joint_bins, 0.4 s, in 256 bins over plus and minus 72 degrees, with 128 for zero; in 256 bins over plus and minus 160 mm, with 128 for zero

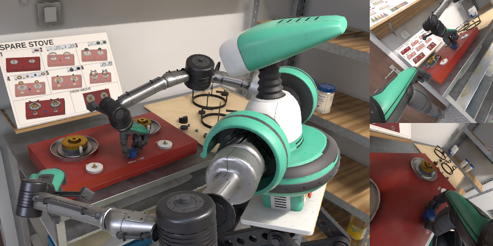R joints 112 -7 -105 66 97 -115 166, 490 37 81, 0 1 -100, -10 -99 -1, 24, tips 16 24 124, 24 63 126, 6 63 125, -10 43 56, -22 41 51. L joints 58 98 -56 99 154 -53 -80, 479 382 120, 23 -32 -92, -52 76 -39, 90, tips 15 6 125, 21 -99 126, 4 -99 125, -12 -100 122, -28 -99 104. Torso joints 178. Base. Camera -115 938 729, 38 -81 -44, -89 -44 5

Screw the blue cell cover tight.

128 126 126 123 133 128 133 67 128 111 132 130 137 131 129 137 131 128 128 128 128 128 128 128 128 128 128 128 128 128 239 128 128 128 128 128 128 128 128 128 128 128 128 128 128 128 128 128 128 128
